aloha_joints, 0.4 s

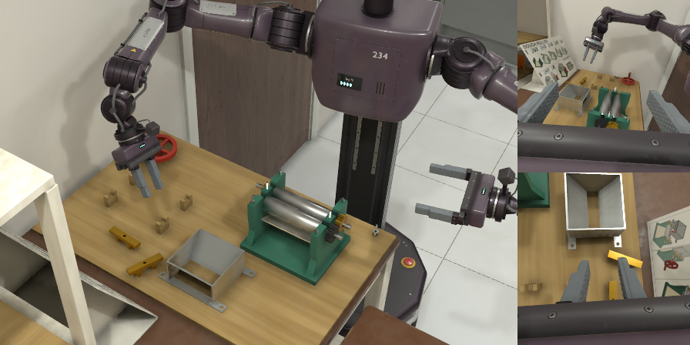R joints 125 72 -126 85 -65 33 -151, 540 -397 213, 27 45 -85, 96 -23 18, 34. L joints 64 67 -47 86 -66 70 -136, 500 221 376, -6 -100 -7, -100 5 6, 110. Torso joints 670. Base. Camera 1661 263 1432, -70 -24 -67, -33 94 0
[1.115, 1.171, -0.819, 1.494, -1.159, 1.220, -2.378, 1.00, 2.183, 1.262, -2.196, 1.475, -1.140, 0.572, -2.640, 0.31, 0.670, 0.000, 0.000, 0.000]

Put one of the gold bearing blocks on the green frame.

[1.114, 1.172, -0.818, 1.495, -1.158, 1.220, -2.378, 1.00, 1.929, 1.098, -2.270, 1.114, -1.028, 0.759, -2.740, 0.31, 0.670, 0.000, 0.000, 0.000]
